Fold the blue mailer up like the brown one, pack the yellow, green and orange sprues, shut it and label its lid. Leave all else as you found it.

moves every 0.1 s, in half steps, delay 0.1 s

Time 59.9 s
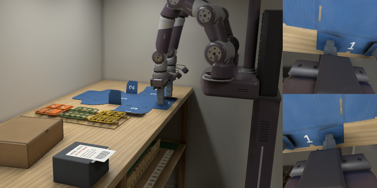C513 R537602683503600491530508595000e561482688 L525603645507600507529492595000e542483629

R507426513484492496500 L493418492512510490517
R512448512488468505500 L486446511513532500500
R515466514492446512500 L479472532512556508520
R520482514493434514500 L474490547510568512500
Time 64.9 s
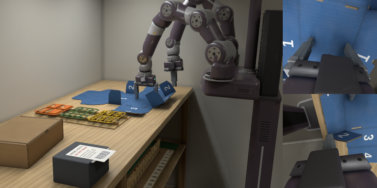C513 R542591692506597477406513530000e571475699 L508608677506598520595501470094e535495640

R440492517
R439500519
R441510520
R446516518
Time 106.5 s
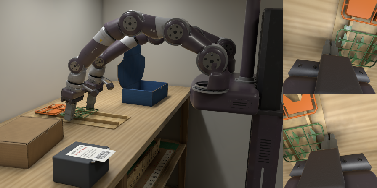C513 R443604619480598509534499594005e517519623 L427604577478597506533501594005e495507561

R504434500 L510438512
R520426514 L524428528
R536432531 L540434545
R558446536 L563448549502502496500
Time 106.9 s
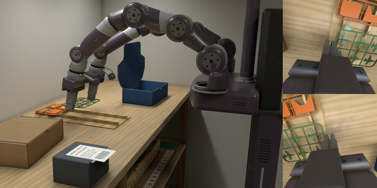C513 R446591623479597509534499594005e521506626 L431591581478597506533501594005e500497563

R577462529496500498500 L581464545500502496500
R594476518496500496500 L597480530501502494500
R604488507495502493500 L606492519500502491500
R606494502495502493500 L609498514500502491500
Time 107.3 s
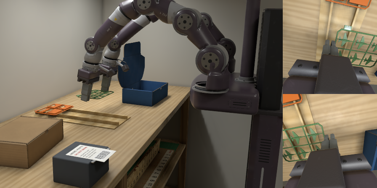C513 R464586628482598507535500594005e531490629 L449587587481598506534501594005e510486565

R606496503497500492500 L606498515500502491500
R598496515497500492500 L600498528499500493500
R585498531496502494500 L589498542499500493500
R570498553e527466531 L573498563e520494514
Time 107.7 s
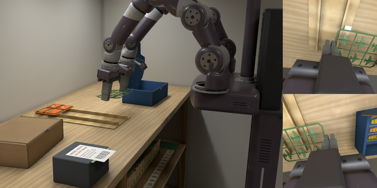C513 R484586632486599506535499594005e541481632 L468587591485599504535501594005e520480568

R557498569 L560500581
R547496581 L549498594502502501500
R542498590499500502500 L544498600
R540498594 L542496604
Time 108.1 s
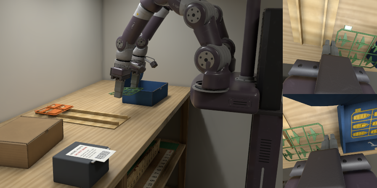C513 R494586649486599505536500593006e546476641 L478587608486599503535502594005e525480577

R539498593 L542498604
R539496593500502500500 L540498605504502502500
R539496593 L540498605
R540498594 L541498605
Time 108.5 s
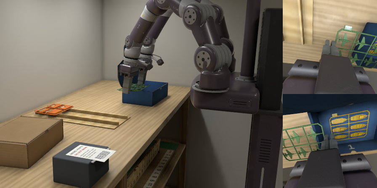C513 R502586670485599505536500593006e550475652 L486587628485599503536502593005e529484588

R540500594501500503500 L541496605506502501500
R540500594 L540496605
R540498591 L540498603505500503500
R539500588500502500500 L538500599
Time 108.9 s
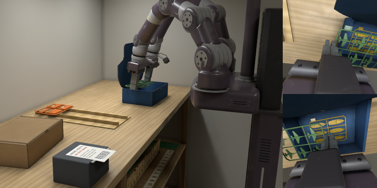C513 R509586688484598506536501593006e554475660 L493587646485599504536502593005e532488595

R535508578 L535506591
R525530553 L526528564504502500500
R516554526 L517552538
R509570504 L507566517
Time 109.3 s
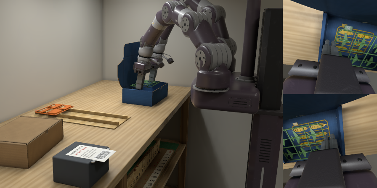C513 R515592703484598506537501593006e555481671 L499593662484599504536502593005e535500607

R504572496 L504570509
R504562493 L504560504
R502546492 L504544504
R502524492 L503522504
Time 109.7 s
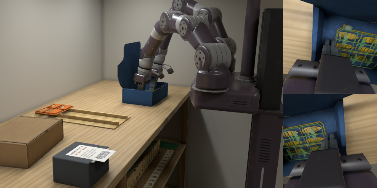C513 R515605704484598506537500593006e550489676 L499606662484599504536502593005e533508610

R502508492
R502500492
hold
R503500495
R505498503 L497496496
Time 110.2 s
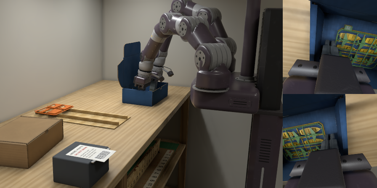C513 R515606704484598507537500593006e550490676 L499607662484599505537501593005e533509610

R507492508 L495488488
R505454507 L496452487
R504414502 L498414490
R499396493 L497396487
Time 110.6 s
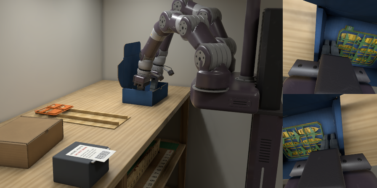C513 R516601705484598506537501593007e554484674 L498601661484599506537500593007e534501607

R493406479 L493406474
R478440445499500497500 L478440440
R464472411 L464474406499500497500
R456492386499498497500 L457492385497498496500
